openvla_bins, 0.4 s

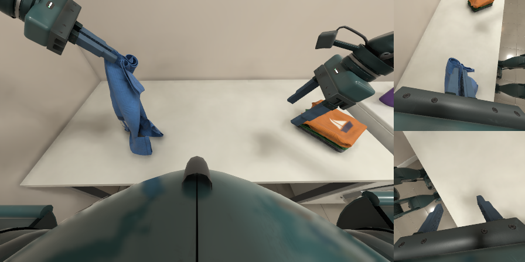R 264 -58 350, -33 48 81, 29 -77 57, 76. L -212 -189 324, 63 26 74, 10 91 -40, 7. Base. Head 0 52. Camera 1305, 0 -62 -79

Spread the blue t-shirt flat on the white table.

129 128 128 136 115 121 182 157 103 99 127 154 113 18 128 128 128 128 128
